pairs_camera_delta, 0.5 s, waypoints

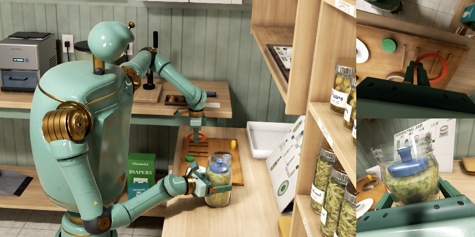R 156 230 1699, 89 -4 45, 44 33 -84, 98. L 81 97 2068, 2 92 40, 8 -40 91, 9. Base. Camera 901, 3 -93 -36

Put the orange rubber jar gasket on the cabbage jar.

R: position x=+0 y=-1 z=+0 rotation rx=+0.1 ry=-0.1 rz=+0.1 grip=-10 | L: position x=+39 y=-24 z=-179 rotation rx=-1.7 ry=-0.2 rz=+1.6 grip=-9 | base forward=+0 left=+0 turn_left=+0.0
